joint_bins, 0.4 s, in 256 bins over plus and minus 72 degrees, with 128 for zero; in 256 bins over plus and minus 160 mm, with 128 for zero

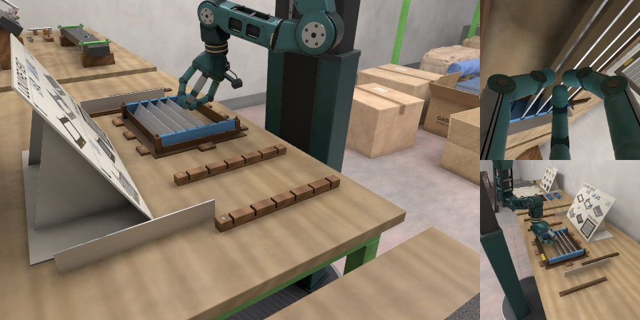R joints 74 -26 129 -9 -100 -56, 178 -189 61, 50 -28 -82, 80 -21 56, 9, tips 0 -15 152, 10 6 150, -10 6 151. Torso joints 812. Base. Camera 794 558 399, -66 -59 -47, -67 74 1

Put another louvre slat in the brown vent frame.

127 146 124 118 124 95 35 128 125 129 132 130 130 123 131 129 128 128 128 128
